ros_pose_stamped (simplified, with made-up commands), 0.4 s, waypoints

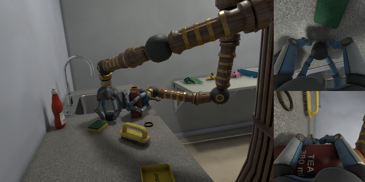R 656 -148 89, 50 87 0, 61 -35 71, 4, tips 0 -12 169, 13 -2 169, 0 12 169, -13 -1 169. L 777 -180 26, -1 0 -100, 79 62 0, 73, tips 0 47 179, 46 0 179, 0 -46 179, -46 0 179. Camera 555 894 453, 5 -96 -26, -100 -3 -7
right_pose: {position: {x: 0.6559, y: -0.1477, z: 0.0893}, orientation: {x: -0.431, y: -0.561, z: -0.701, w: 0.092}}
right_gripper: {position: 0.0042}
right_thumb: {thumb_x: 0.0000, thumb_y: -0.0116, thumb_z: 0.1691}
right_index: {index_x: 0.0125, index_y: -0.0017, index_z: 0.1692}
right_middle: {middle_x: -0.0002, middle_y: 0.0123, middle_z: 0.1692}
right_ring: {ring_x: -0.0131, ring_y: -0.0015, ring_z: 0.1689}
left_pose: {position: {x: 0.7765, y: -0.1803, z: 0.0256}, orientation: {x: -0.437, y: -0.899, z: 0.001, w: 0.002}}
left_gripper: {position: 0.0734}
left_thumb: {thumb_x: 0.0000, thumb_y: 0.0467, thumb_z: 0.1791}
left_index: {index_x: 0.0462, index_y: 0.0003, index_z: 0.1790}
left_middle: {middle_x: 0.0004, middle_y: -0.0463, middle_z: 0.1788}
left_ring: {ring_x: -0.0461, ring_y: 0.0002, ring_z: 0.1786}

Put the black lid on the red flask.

right_pose: {position: {x: 0.6554, y: -0.1477, z: 0.0889}, orientation: {x: -0.433, y: -0.560, z: -0.700, w: 0.093}}
right_gripper: {position: 0.0000}
right_thumb: {thumb_x: -0.0050, thumb_y: 0.0085, thumb_z: 0.1551}
right_index: {index_x: -0.0054, index_y: 0.0072, index_z: 0.1592}
right_middle: {middle_x: 0.0119, middle_y: -0.0045, middle_z: 0.1595}
right_ring: {ring_x: 0.0077, ring_y: -0.0174, ring_z: 0.1561}
left_pose: {position: {x: 0.7766, y: -0.1803, z: 0.0257}, orientation: {x: -0.444, y: -0.896, z: 0.000, w: 0.003}}
left_gripper: {position: 0.0559}
left_thumb: {thumb_x: 0.0000, thumb_y: 0.0347, thumb_z: 0.1791}
left_index: {index_x: 0.0342, index_y: 0.0003, index_z: 0.1790}
left_middle: {middle_x: 0.0004, middle_y: -0.0353, middle_z: 0.1788}
left_ring: {ring_x: -0.0351, ring_y: 0.0002, ring_z: 0.1786}
